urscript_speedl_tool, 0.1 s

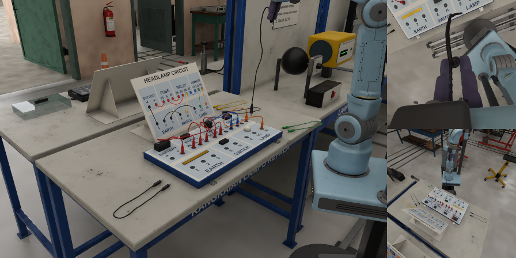R 268 142 1194, -13 97 18, 80 0 59, 11. Base. Camera 666, 0 43 90, 100 0 0

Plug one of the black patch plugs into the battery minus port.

speedl(in_tool([-0.024, -0.124, -0.005, 0.00, 0.00, 0.00]), a=5)
rq_move(255)
set_base([0.000, 0.000, 0.00])
